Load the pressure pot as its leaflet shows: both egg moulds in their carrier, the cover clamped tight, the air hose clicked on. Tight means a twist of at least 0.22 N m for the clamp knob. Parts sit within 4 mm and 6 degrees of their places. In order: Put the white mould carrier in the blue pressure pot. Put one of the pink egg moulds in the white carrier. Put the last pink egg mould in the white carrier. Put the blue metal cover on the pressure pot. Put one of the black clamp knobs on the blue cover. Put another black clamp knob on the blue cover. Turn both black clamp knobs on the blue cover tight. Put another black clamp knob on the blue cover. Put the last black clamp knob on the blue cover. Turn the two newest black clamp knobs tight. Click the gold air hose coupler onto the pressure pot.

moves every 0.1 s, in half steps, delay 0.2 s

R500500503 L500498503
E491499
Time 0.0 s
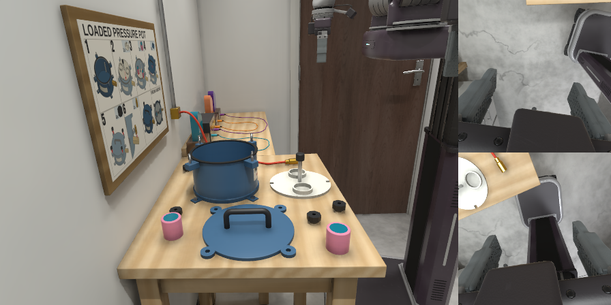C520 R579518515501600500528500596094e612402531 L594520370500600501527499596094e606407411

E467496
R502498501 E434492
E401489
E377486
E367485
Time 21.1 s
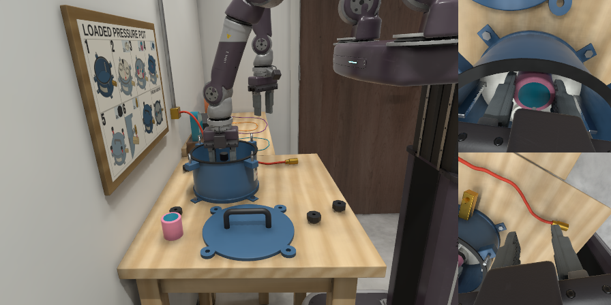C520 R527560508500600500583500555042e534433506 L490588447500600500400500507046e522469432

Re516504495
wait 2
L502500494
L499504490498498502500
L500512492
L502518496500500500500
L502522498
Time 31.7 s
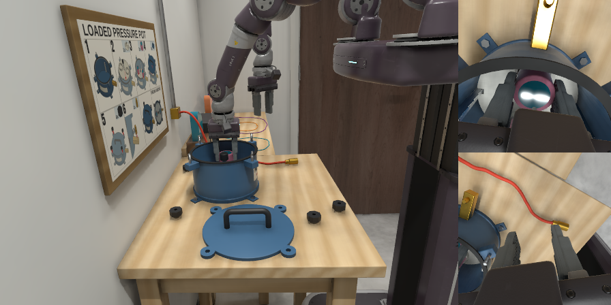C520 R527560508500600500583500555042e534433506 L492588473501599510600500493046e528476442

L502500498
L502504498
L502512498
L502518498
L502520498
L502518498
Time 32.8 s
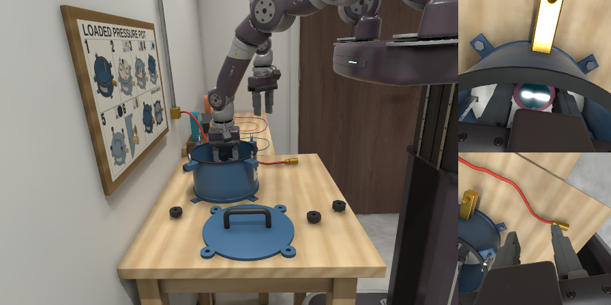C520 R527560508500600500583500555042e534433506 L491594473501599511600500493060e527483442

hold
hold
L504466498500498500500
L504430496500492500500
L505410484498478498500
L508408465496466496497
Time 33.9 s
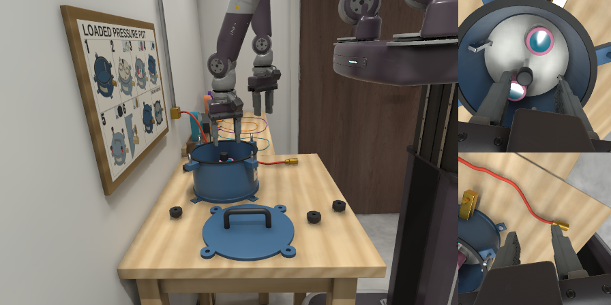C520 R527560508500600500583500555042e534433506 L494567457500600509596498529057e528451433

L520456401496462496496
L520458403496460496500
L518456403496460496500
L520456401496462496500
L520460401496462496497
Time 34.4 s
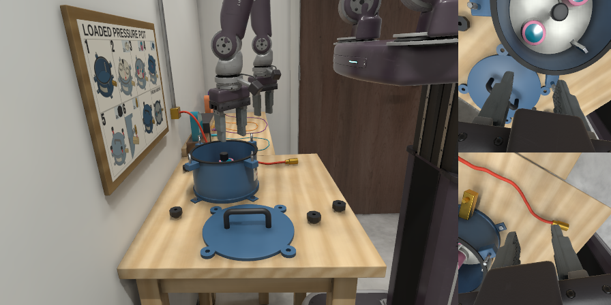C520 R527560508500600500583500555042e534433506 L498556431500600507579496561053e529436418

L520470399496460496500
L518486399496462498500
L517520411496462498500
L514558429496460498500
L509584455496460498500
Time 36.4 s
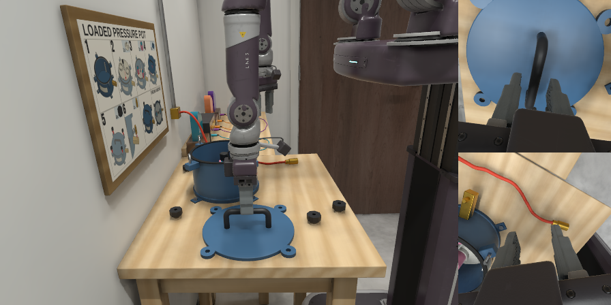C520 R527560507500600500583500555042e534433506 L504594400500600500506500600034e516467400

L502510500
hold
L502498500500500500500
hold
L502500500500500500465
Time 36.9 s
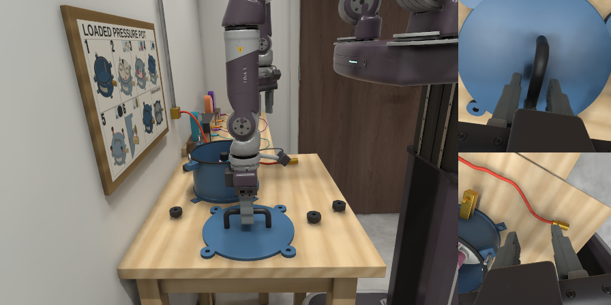C520 R527560507500600500583500555042e534433506 L504597401500600500506500600034e515471401

hold
hold
hold
hold
hold
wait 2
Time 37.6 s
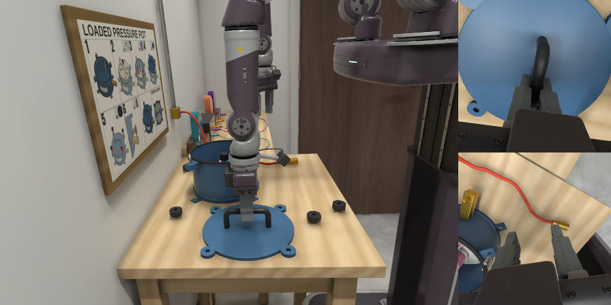C520 R527560507500600500583500555042e534433506 L504598401500600500506500600013e515471401

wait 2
L504466500
L504432500500500500500
L500402500500504500500
L502384502500510500500
L500380502500514500500
L500384500500518498500
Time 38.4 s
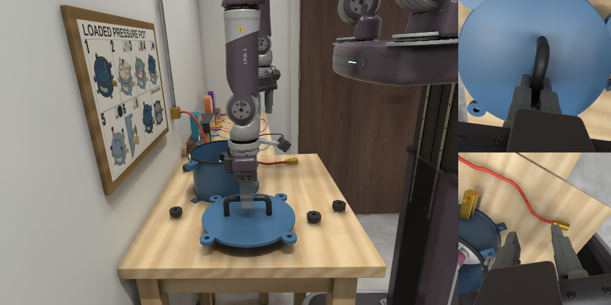C520 R527560507500600500583500555042e534433506 L505583400501600500508500600013e519454401

L500388502500518498500
L497392512500518498500
L492418541500520498500
L484446567500522498500
L484472569500528498500
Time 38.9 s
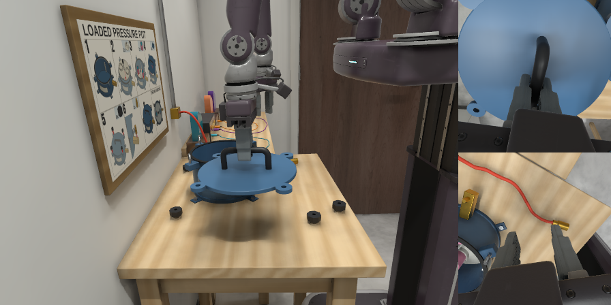C520 R527560507500600500583500555042e534433506 L504555403503600500525500597013e530431403

L487484557500534498500
L491492547500536496500
L491492545500536494500
L491492547502536494500
L493492547502536496500
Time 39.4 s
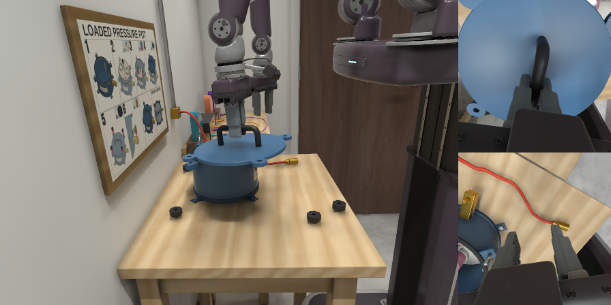C520 R527560508500600500583500555042e534433506 L501551418508600497552498585013e530432413

L491492547502536496500
L491492547502536494500
L491494547502534498500
L489496547504534502500
L491498549506534504500
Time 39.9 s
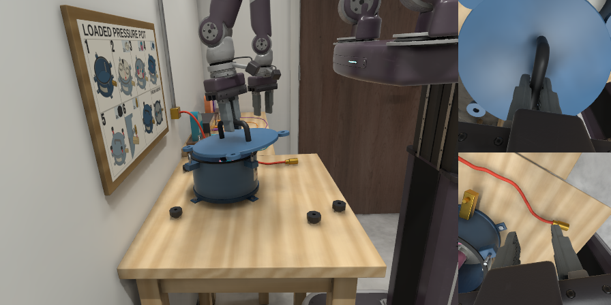C520 R527560508500600500583500555042e534433506 L498551431513599495578493562013e529437421

L489498551506534504500
L489498549506534506500
L489498549506536506500
L489498549504536506500
L489498549504534508500
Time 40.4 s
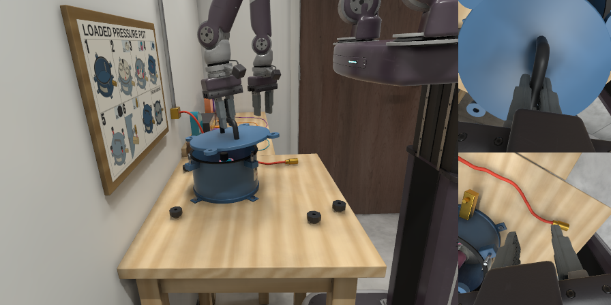C520 R527560508500600500583500555042e534433506 L495552445508600497594494533013e530440428

L489498549504534508500
L491498545504534506500
L494504532504528506500
L497510516502520506500
L500506504
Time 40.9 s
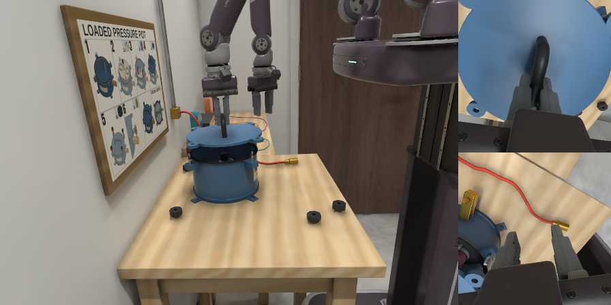C520 R527560508500600500583500555042e534433506 L491554458502600499600498499013e531445435

hold
L502492498502500500500
hold
hold
hold
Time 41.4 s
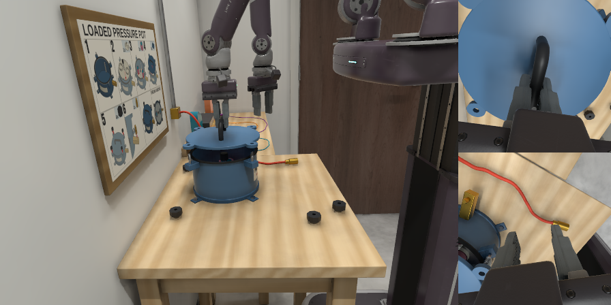C520 R527560508500600500583500555042e534433506 L491557460500600500600500493013e530446435

hold
L502492496
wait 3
L504494498
L502498496
L502508496
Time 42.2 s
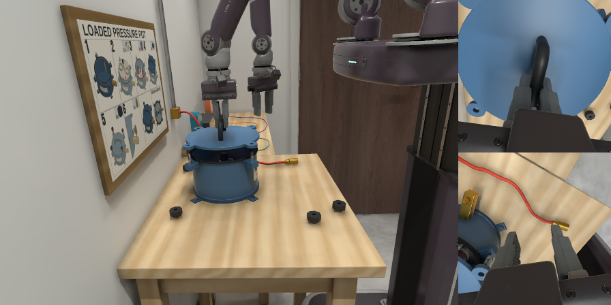C520 R527560508500600500583500555042e534433506 L491557459500600500600500493013e530446435

L502516498
L504520498
L504518498
L502516498500500500500
L502516498500500498500
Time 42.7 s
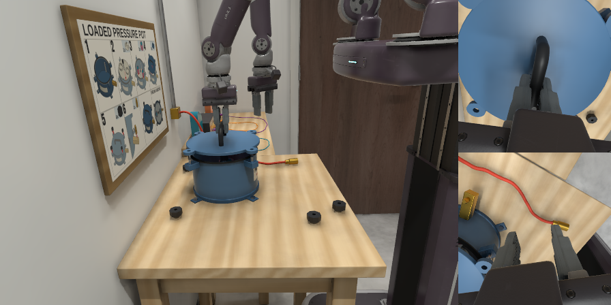C520 R527560508500600500583500555042e534433506 L491562459500600500600500493013e529451436

L502510498
L502502498
L502496498
hold
hold
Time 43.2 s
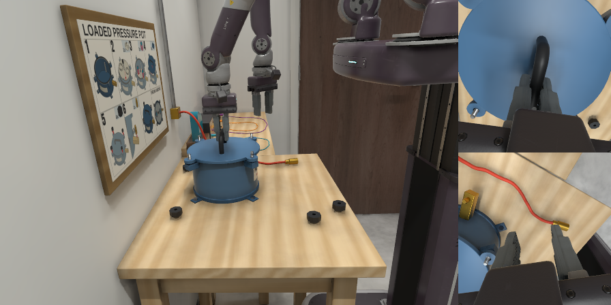C520 R527560508500600500583500555042e534433506 L490567459501600500600499493013e528454436

hold
R500464498 L504498498500500500518
R494434496500498500503
R471444492500486502500
R447474489498474502500 L504492498500498500500
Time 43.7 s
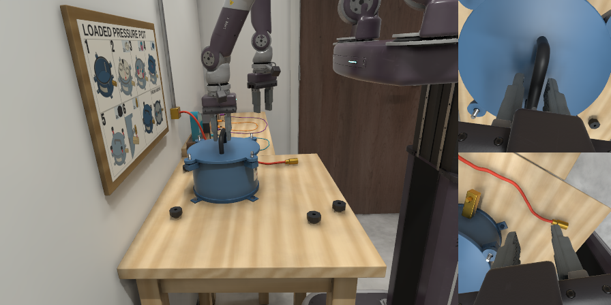C520 R526553508500600500583500556044e538427505 L490566459501600500600499493031e528454436

R435500488498466504500 L502466498498496500500
R437516488498462504500 L506438494498494498500
R439522490498462506500 L529428480496484494500
R441524489498462508503 L558438464494474492505
R441522487500462508500 L579478453491472490500
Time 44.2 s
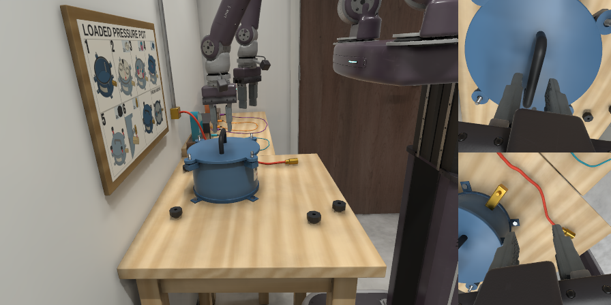C520 R510553505497600498562504578045e535430502 L493556458503600498600497500031e531445435

R441522487500462508500 L591516446491472490504
R439524490500462508500 L593538444491470490500
R437524490500462508503e488522499 L591542444491470490503e496502502
R437524490500462508500 L589546445492468494500
R439526490500462508500 L589548447494468500503
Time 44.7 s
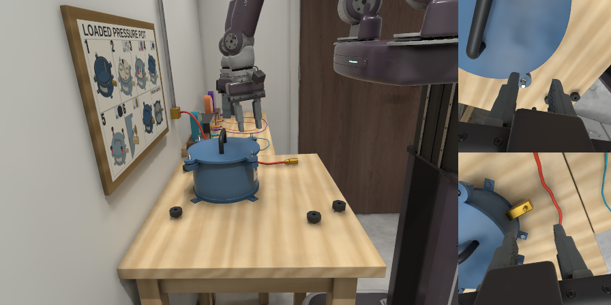C520 R492561502492600495527507596051e528440501 L518560443512599492595491530042e535438433

R439524490502462508500 L589550449496466502500
R439522490502462508500 L587548449496466502503
R439524490503462510500 L587548449496468500500
R439524490503462510503 L585550449496468502504
R439524490503462510500 L583554449496468502500
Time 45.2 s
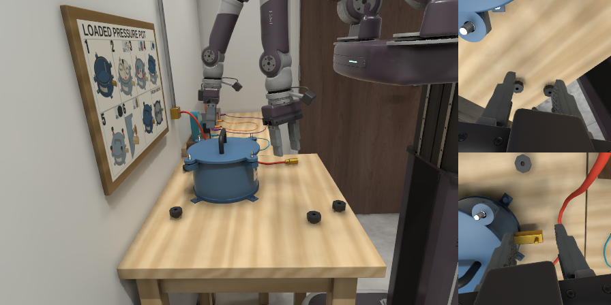C520 R477568500488599493495506600051e522453500 L539573431512599492583494555048e534446435

R441526489503462510500 L581556449496470502503
R443532491505462510500 L581556451496472502500
R447540491505464510500 L577556455496474502500
R455562493502474508500 L556554467498478502500
R464578494502486506500 L535548480498484502500
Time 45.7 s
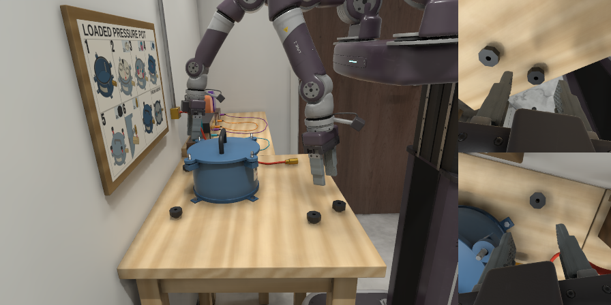C520 R461577498484598491460502592054e518470498 L560588418512599491565499576055e533466438

R480578495 L515528491500490500500
R494564498 L506508496500496500500
R500534500 Le492504502
R502510500
hold
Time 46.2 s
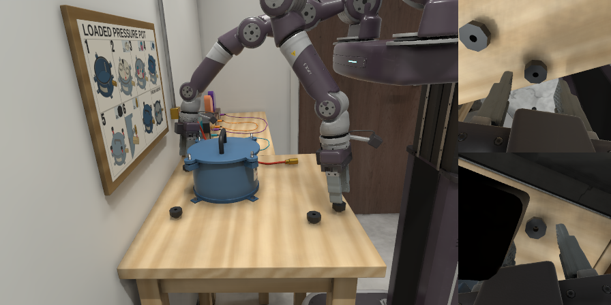C520 R456594497483598491454500589054e519493498 L564595415512599491558500582055e533476439

hold
L502500500
hold
R502508498 L502502500500496500500
R502524498 L500510500500488500500
R502534498500500500492 L500516500500484500500
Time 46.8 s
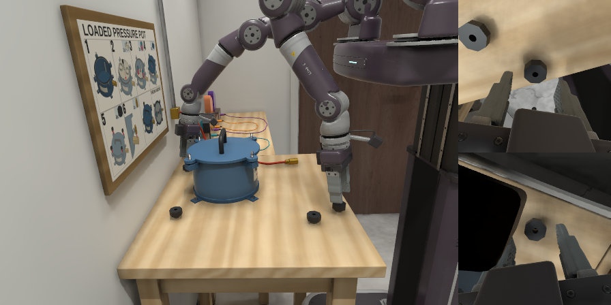C520 R455595497482598491455500589054e519494498 L564595415512599491557500582055e532476439

R500534500 L502518500502484500500
R502526500 L502522500502488500490
R504512500 L502526500
R502502498500500502460 L502522500500498502500
R504500498500500502460 L502514500
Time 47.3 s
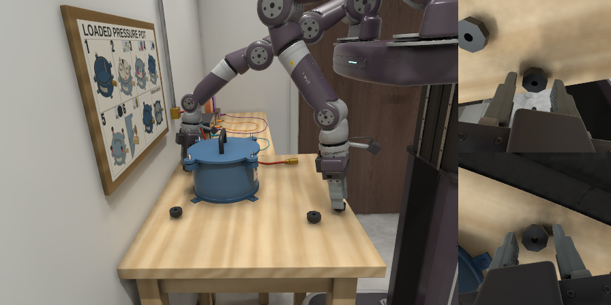C520 R455603497483598491454500589046e524510497 L564601416514599493547500588045e531482437

R504500498500500500490
R504500500500500500490
R504500500500500500490 L500498500500500500460
L500500500500500500460
L500500500500500500469
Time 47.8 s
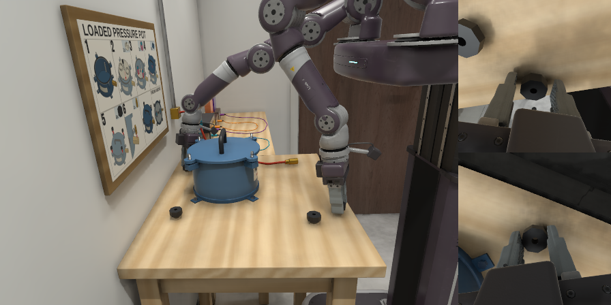C520 R455603497482598491454500589033e525511497 L564603416513599493547500588031e532484437

hold
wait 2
R502466498 L492472500498496500500
R504430498500496500500 L480444505496490498500
R508396496500484500500 L461430512494484498500
R515386491502472498500 L445428517492480496500
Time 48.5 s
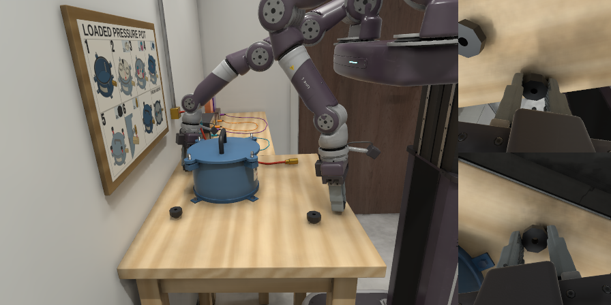C520 R454598497482598491454500589033e520497498 L563599416513599493545501589030e531477437

R523382483502466496500 L435428520492474494500
R531388474500466496500 L431432522492470492500
R536392468500466498500 L427436524490470493500
R542396461500466498500 L425436524490470495500
R550400457500466498500 L425436526492468496500
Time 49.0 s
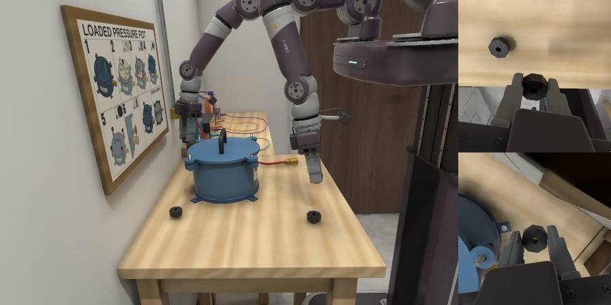C520 R460570493485598487433499574033e519462496 L546581421520597489524506597030e529454431

R551414455498466498500 L421438527496468500500
R538464466498472498500 L419440527502468506500
R523512479500478498500 L418440529507468510500
R509522489 L416442531509468512500
R504508498500496500500 L420448531509470512500
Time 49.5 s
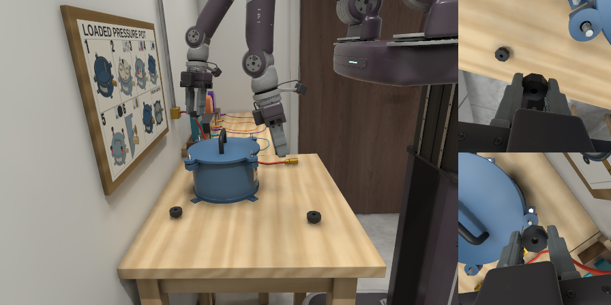C520 R471553484490598483415500552033e524446492 L525565429522597493495508600030e530440425

L439466524509474510500
L461486514506480506500
L480496507504490504500
hold
hold
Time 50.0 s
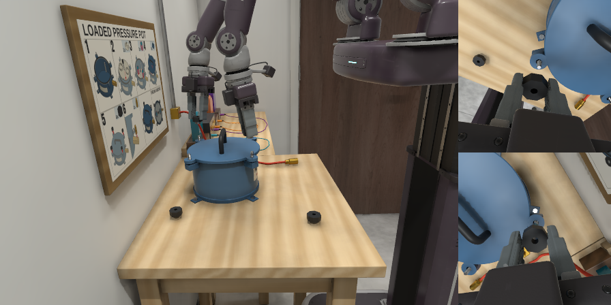C520 R471555483490598483413500549033e524447492 L508556435515599503472501596030e530436422

hold
L502498500
hold
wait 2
R502520500 L510520501
R502540498498500500500 L516540505
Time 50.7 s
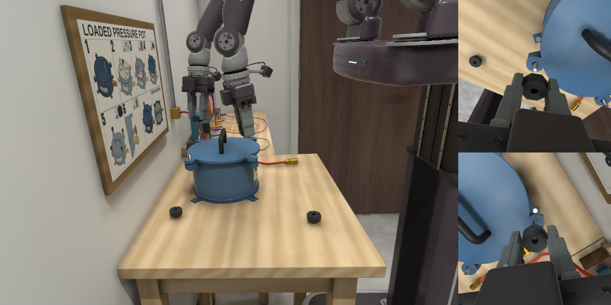C520 R471555483490598483413500549033e524447492 L508556435514599504472500596030e530436422

R500544498 L516546505
R500536500 L512540503
R504532500 L508532502
R504526500500500502500 L504526500
R504516498 L502518498
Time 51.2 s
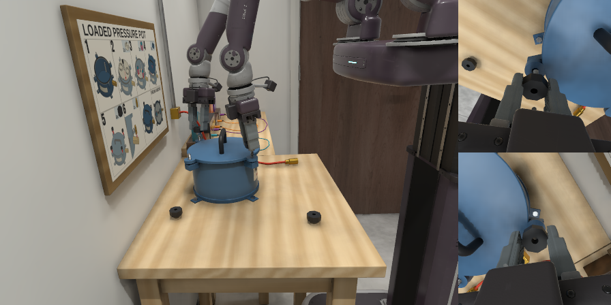C520 R471565483491598482413501549033e521455492 L511567436514599504472500596030e527444424

R502508498 L502510500
hold
R504500500
hold
hold
R504500500500500500514 L502504498500500502516
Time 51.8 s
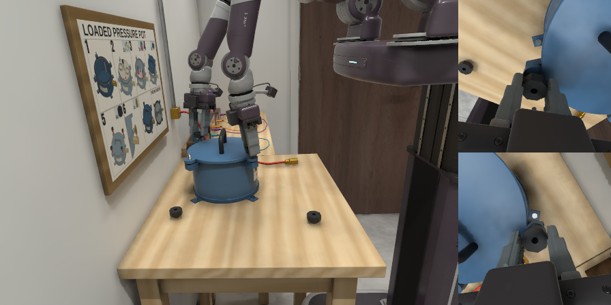C520 R471568483490598482413500549033e521458492 L511569437514599504472500596030e526447425

hold
hold
hold
R502498498506500498500 L502496500498500504500
R502500498515500491500 L502496500497500510500
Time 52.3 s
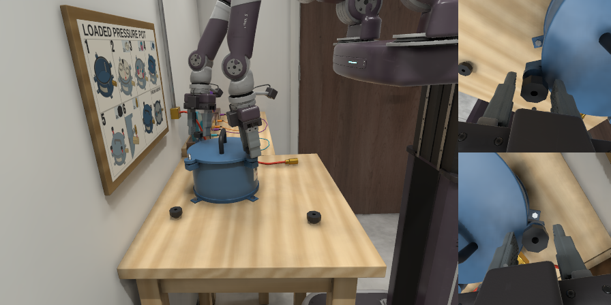C520 R471568483490598482413500549047e521458492 L511570436513599504472500596046e526447425

R502502500521500487500 L502496498495500516500
R502502500523500487500 L502496496495500518500
R504500500519488491500 L500496500497476514500
R502498500510464497500 L500496502498434508500
R502498500504448500500 L502498500498406502500
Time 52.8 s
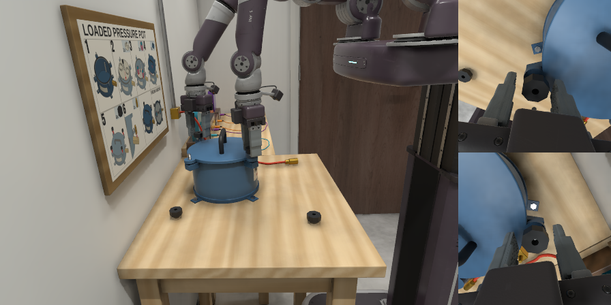C520 R471569483500600498411501546047e520461487 L511569436501600501465500594046e529444428

R504500500502444500500 L502500500500396500500
R502500500500458500500 L502500500500418500500
R502498498500480502500 L502498498500460500500
hold
R502498500500500500500
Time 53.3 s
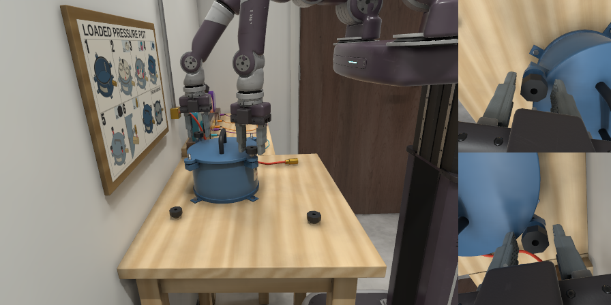C520 R471569483500600500400500509047e520462486 L510569436500600500412500548046e529444428

R502498500
hold
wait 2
L502500500
hold
hold
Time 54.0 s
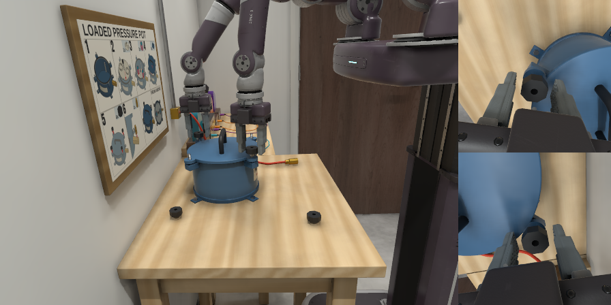C520 R471569483500600500400500509047e520462486 L510569436500600500412500547046e529445428

L502498500
hold
R502498500500500500460 L502498500500500500460
R502498500500500500460 L502498500500500500460
R502498500500500500460 L502498500500500500460
R504498500500500500490
R504498500500506500490 L502498500500508500500
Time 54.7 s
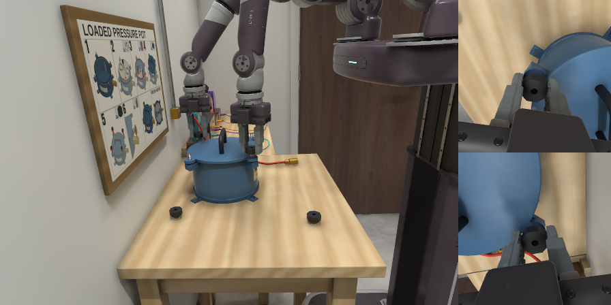C520 R471569483500600500400500509030e520462486 L510569436500600500412500547030e529445428

R504498500500542500490 L502498500500544500500
R504498500500580500500 L502498500500582502500
R504498500500598500500 L502498500500600500500
R502498500500602500500 L502498500500604500500
R502496500498600500500 L502498500500604502500
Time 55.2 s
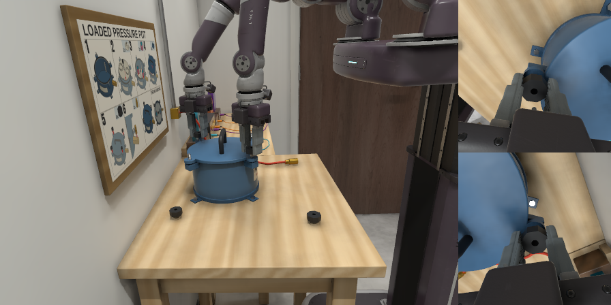C520 R471569483500600500417500556030e520462486 L510569436500600500447500585030e529445428

R502496500500600502500 L502496500500604500500
R502496500500602500500 L502496500500606500500
R502496500498602500500 L502496500500606502500
R502496500500600502500 L502496500500604502500
R502496500500600502500 L502496500500604502500
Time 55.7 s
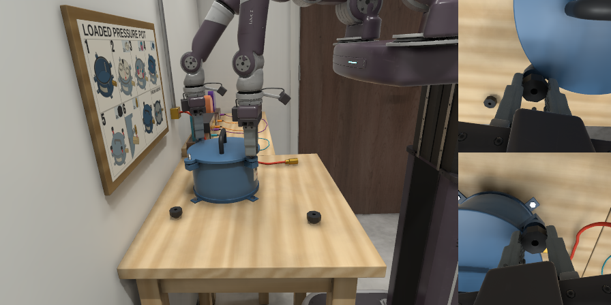C520 R471569483500600500497500600030e520462486 L510570436501600500541500591030e529445428

R502496500498602502500 L502496500498604502500
R502496500500600502500 L502496500500604502500
R502496500500602502500 L502496500500604502500
R502496502500600502500 L502496500498604502500
R502496502500600502500 L502494500500606502500
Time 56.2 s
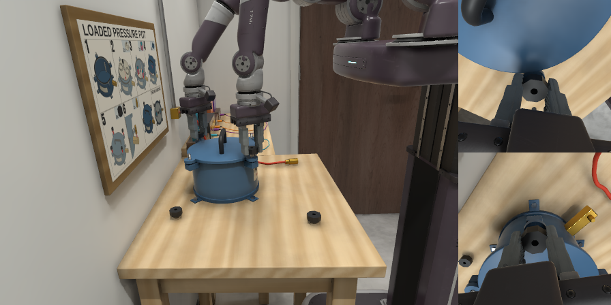C520 R471569483500600500579500561030e520462486 L510570436501600500598499518030e529445428

R502496502500602502500 L502494500500606502500
R502496502500602502500 L502494500500604502500
R502496502500600502500 L502494500500604502500
R502496502500600502500 L502494500500604502500
R504496502500602502500 L502494500500604502500
